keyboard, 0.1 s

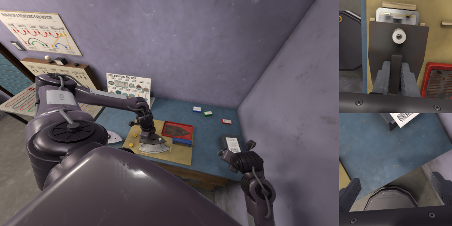R 306 601 169, 20 94 28, 81 0 -59, 110. L -129 678 343, 0 100 0, 21 0 98, 16. Head 36 51. Camera 837, 0 78 63, 100 0 0

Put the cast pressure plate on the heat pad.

L> f6 x16
